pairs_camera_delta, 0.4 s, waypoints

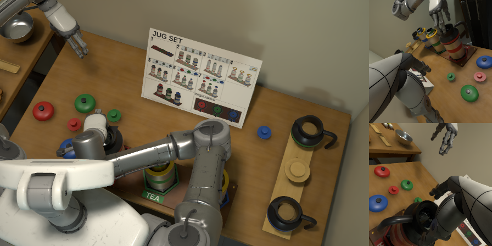R -278 42 1374, 0 37 93, -6 -93 37, 99, tips 10 -5 134, 26 111 135, 7 110 135, -11 43 70. L -393 -271 1470, 1 41 91, -77 -58 27, 104, tips 9 10 133, 25 -113 135, 7 -113 135, -11 -44 71. Base. Camera 1528, 0 -42 -91

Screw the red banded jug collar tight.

R: position x=-39 y=+16 z=-12 rotation rx=+9.4 ry=-14.5 rz=-24.0 grip=-3 thumb thumb_x=+0 thumb_y=-1 thumb_z=+0 index index_x=+0 index_y=-3 index_z=+0 middle middle_x=+0 middle_y=-2 middle_z=+0 ring ring_x=+0 ring_y=+0 ring_z=+1 | L: position x=+0 y=+0 z=+0 thumb thumb_x=+0 thumb_y=+0 thumb_z=+0 index index_x=+0 index_y=+0 index_z=+0 middle middle_x=+0 middle_y=+0 middle_z=+0 ring ring_x=+0 ring_y=+0 ring_z=+0 | base forward=+0 left=+1 turn_left=+0.0
